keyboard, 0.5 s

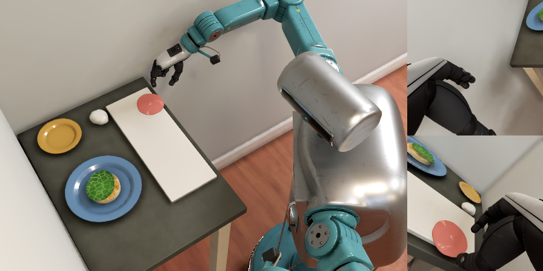R -121 1075 974, -26 96 -11, -89 -28 -36, 25, tips 15 19 124, 15 75 126, 6 44 74. L 2 888 235, 0 100 0, 100 0 -9, 96, tips 15 12 123, 21 -106 124, 4 -106 125. Base. Camera 1156, 0 81 59, 100 0 0

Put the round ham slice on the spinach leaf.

R> a13 f28 s14
